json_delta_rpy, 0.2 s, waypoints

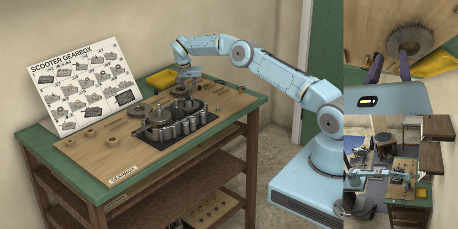R 791 -113 48, 10 -10 -99, 78 63 1, 38. Camera -304 1112 847, 60 -62 -50, -75 -66 -8

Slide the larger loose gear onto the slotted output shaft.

{"arm": {"position": {"x": -2.8, "y": -2.1, "z": -7.6}, "rotation": {"roll": 0.0, "pitch": -0.1, "yaw": 0.0}}}
